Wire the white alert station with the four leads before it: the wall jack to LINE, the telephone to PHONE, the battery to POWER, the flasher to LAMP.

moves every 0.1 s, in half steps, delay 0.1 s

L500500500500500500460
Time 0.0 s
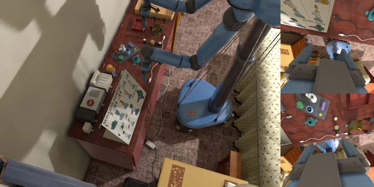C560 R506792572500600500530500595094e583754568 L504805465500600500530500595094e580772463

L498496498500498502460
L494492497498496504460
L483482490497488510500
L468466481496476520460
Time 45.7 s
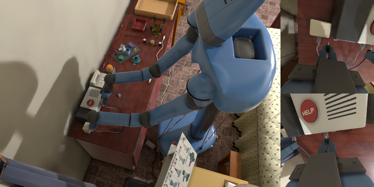C560 R428853433474593473528534590013e519807473 L417853397487597518529486595013e503807385

R488514461 L507514535
R486520461 L508522537
R487524467 L507524531
R489520473500500502500 L504520526
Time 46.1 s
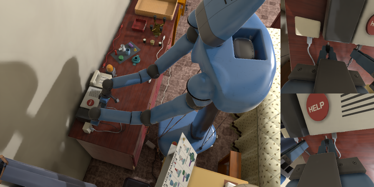C560 R425857426474593473529534590013e516802469 L418857404487598518530486595013e505808388

R492512483 L502512516
R495506492 L499504510
R494502499500500500500 L497500506
R492500501 L492500503
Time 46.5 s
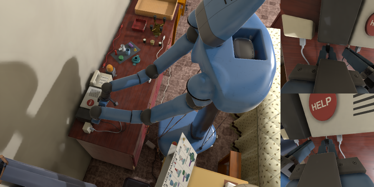C560 R423859424473593473528534590013e514800467 L418858407487597518530486595013e505808389

R490498505 L490500503
R488500505 L488498503
R482498506500500502500 L482498506
R477498508500500504500 L476498506500500504500
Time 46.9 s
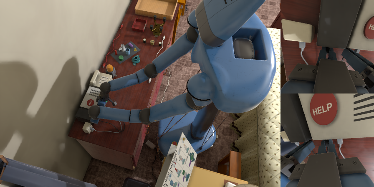C560 R421859424474593473528534590013e511797467 L416858407488598518529486595013e502805390

R469498509501500506500 L471500509
R463498510503502508500 L465500509503500508500
R465500509
L474500506
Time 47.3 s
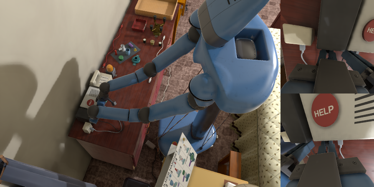C560 R421859424474593474528533590013e509794466 L414859408487597519530486594013e500803390

hold
hold
R465500509 L474500506
R461500512501502508500
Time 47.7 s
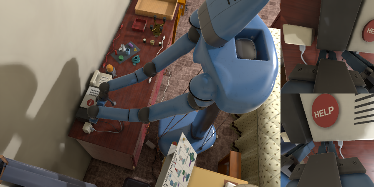C560 R420859425474593474528533590013e509793466 L414859408487597518530486594013e500803390

R459500512501502510500
R457502512
hold
hold
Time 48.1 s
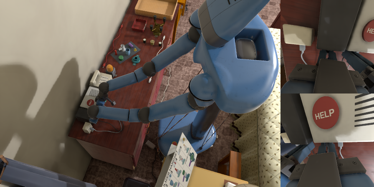C560 R420859425474593474527533591013e508792466 L414859408487597518530486594013e500803390

R478502506 L486500503
R494502503501502510513 L496500500501500506513
R498500502 L500500500
hold
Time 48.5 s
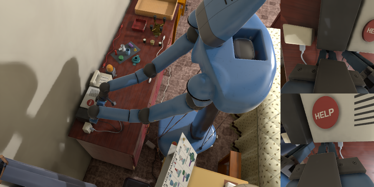C560 R419859425471592475527533590018e511797467 L414858408485597518530487594020e502806390

hold
hold
R500502500
hold
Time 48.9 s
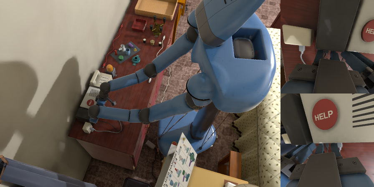C560 R419859425470592475527534590026e512797467 L414859408485597519530487594026e503806390

hold
hold
hold
hold
R504492502 L500494500
